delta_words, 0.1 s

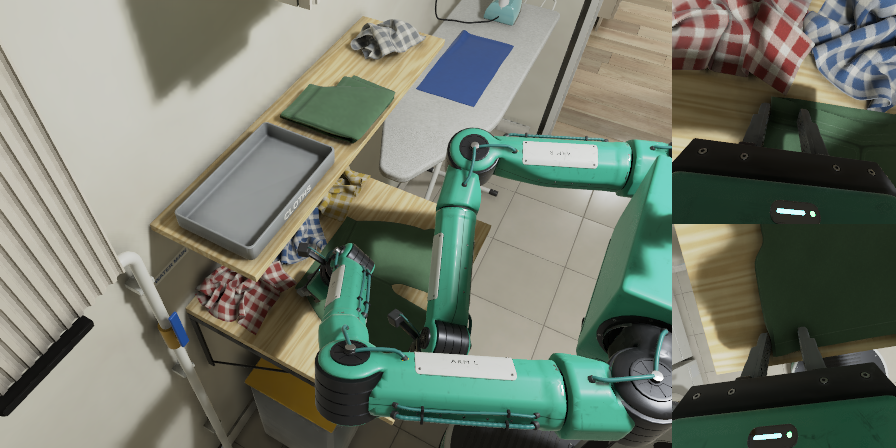R 131 1094 502, -29 94 17, 51 0 86, 35. L -76 1092 718, -50 81 30, 51 0 86, 36. Base. Camera 1110, -1 77 64, 100 1 0

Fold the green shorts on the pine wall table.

R right 3 down 3 away 6 tipaway 0 close 9 L right 3 down 4 away 5 tipaway 0 close 9 B500500500
